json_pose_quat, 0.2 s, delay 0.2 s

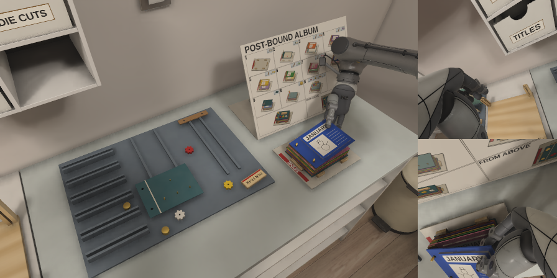R 351 -595 855, -19 96 -21, -4 -22 -97, 3, tips 17 39 135, 27 59 137, 8 58 136, -12 58 131. L 673 250 1166, 0 0 -100, -100 0 0, 104, tips 9 10 133, 25 -112 135, 7 -113 135, -11 -113 131. Base. Camera 280 118 1473, 40 -54 -74, -81 -59 0
{"right": {"position": [0.351, -0.595, 0.855], "rotation": [0.622, -0.777, -0.045, 0.089], "gripper": 0.003, "thumb": [0.017, 0.039, 0.135], "index": [0.027, 0.059, 0.137], "middle": [0.008, 0.058, 0.136], "ring": [-0.012, 0.058, 0.131]}, "left": {"position": [0.673, 0.250, 1.166], "rotation": [0.000, 0.707, -0.707, -0.001], "gripper": 0.104, "thumb": [0.009, 0.010, 0.133], "index": [0.025, -0.112, 0.135], "middle": [0.007, -0.113, 0.135], "ring": [-0.011, -0.113, 0.131]}, "base": [0.000, 0.000, 0.000]}

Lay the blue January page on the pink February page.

{"right": {"gripper": 0.009, "thumb": [0.016, 0.036, 0.134], "index": [0.026, 0.063, 0.136], "middle": [0.009, 0.064, 0.136], "ring": [-0.011, 0.062, 0.131]}}
